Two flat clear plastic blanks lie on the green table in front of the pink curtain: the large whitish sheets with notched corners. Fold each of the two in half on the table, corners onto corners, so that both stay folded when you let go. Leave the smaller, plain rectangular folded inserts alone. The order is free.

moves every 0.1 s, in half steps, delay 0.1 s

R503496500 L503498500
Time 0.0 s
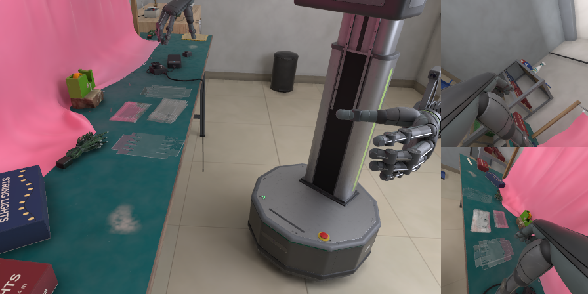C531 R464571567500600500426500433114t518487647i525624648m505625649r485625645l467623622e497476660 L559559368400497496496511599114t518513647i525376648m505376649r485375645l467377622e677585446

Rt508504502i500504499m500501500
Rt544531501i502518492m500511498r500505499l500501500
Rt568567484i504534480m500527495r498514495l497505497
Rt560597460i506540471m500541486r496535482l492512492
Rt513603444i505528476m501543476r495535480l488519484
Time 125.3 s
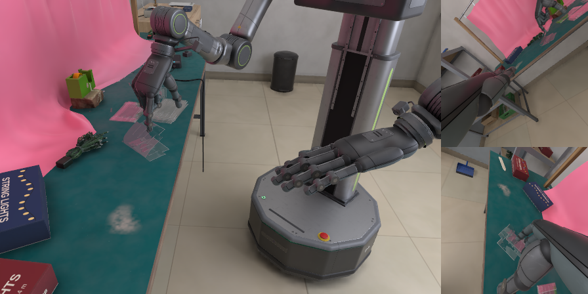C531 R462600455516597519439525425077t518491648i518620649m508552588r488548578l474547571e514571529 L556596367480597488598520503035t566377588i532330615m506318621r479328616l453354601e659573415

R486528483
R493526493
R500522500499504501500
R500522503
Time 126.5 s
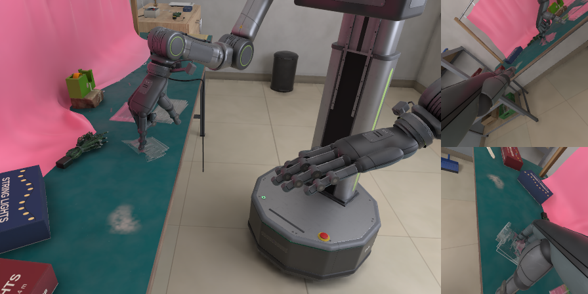C531 R460611451517597517432524431081t518487647i518621649m508552588r488548578l474547571e516571528 L556596367480597488598520503035t566377588i532330615m506318621r479328616l453354601e659573415

R500492503
R501476504i501506498
R501454504
R500434503i501506498
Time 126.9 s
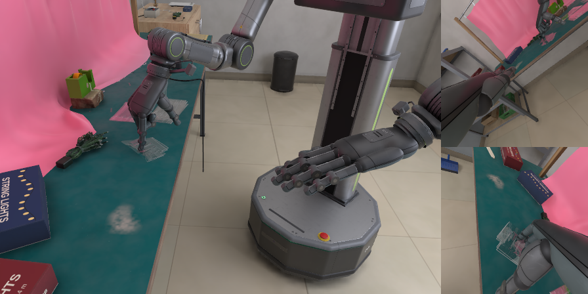C531 R460610451517597517432524431082t518487647i518623648m508552588r488548578l474547571e516571528 L556596367480597488598520503035t566377588i532330615m506318621r479328616l453354601e659573415

R500416500i500503499
R501410501i499500500
R501430501
hold
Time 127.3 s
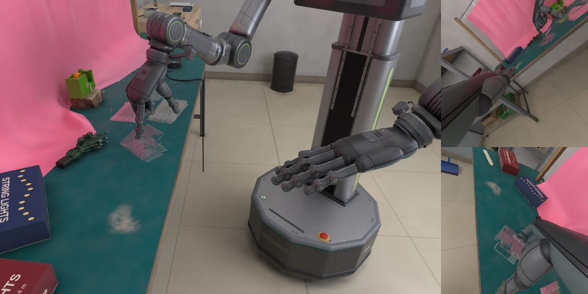C531 R460598451517597517432524431083t518487647i518625647m508552588r488548578l474547571e512568526 L556596367480597488598520503035t566377588i532330615m506318621r479328616l453354601e659573415

R500482503
hold
hold
hold
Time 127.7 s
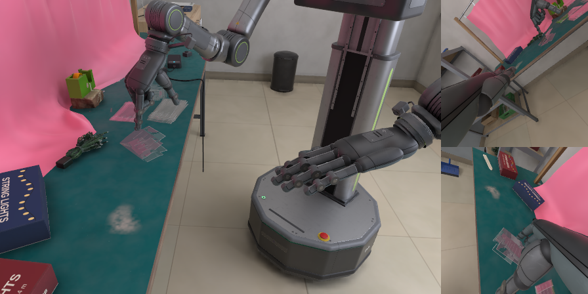C531 R460594451517597517432524431083t518487647i518625648m508552588r488548578l474547571e512568525 L556596367480597488598520503035t566377588i532330615m506318621r479328616l453354601e659573415

hold
hold
R494520497
R490540493
